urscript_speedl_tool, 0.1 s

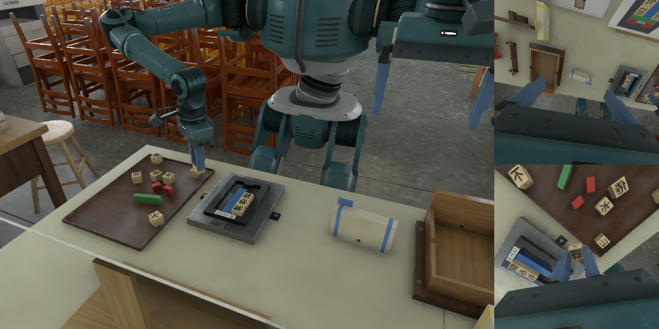R -133 453 713, 0 100 1, -51 0 86, 23. L 240 191 424, 0 100 0, -91 0 42, 110. Base. Camera 538, -1 54 84, 100 2 0

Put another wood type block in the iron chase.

speedl(in_tool([-0.058, -0.053, -0.001, 0.00, 0.00, 1.49]), a=5) # right
rq_move(225) # right
speedl(in_tool([0.000, 0.000, 0.000, 0.00, 0.00, 0.00]), a=5) # left
rq_move(0) # left
set_base([0.000, 0.000, 0.00])
